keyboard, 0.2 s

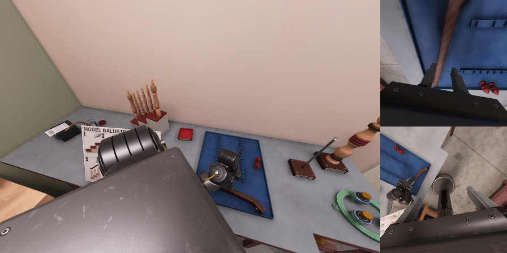R 395 193 20, 0 100 0, 50 0 -87, 110. L 216 665 288, 25 96 -9, 46 -4 89, 37. Base. Head 60 42. Camera 759, 0 67 74, 100 0 0

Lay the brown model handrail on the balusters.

L> d3 f6 s7 k1 j1
